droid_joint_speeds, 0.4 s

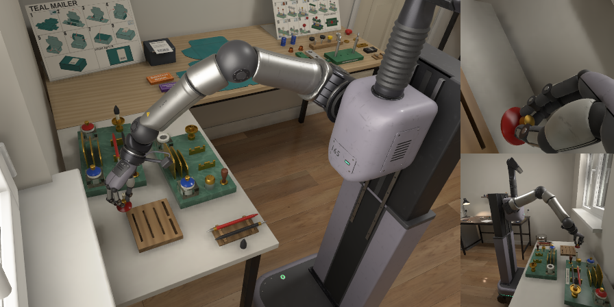R joints 117 2 -19 79 -94 32 77, 612 -225 89, 1 -1 -100, 93 38 0, 7, tips 13 29 105, 20 49 106, 5 49 105, -8 34 50. Torso joints 749. Base. Camera 686 493 854, -35 -67 -65, -90 42 6

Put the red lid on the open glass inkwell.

[0.33, 0.40, -0.25, 0.39, -0.11, 0.22, -0.45, 1.00, -0.002, -0.003, 0.002, 0.000, 0.000, 0.000, 0.000, 0.000, 0.000, 0.000, 0.000, 0.000, -0.001, 0.000, 0.000, 0.000]
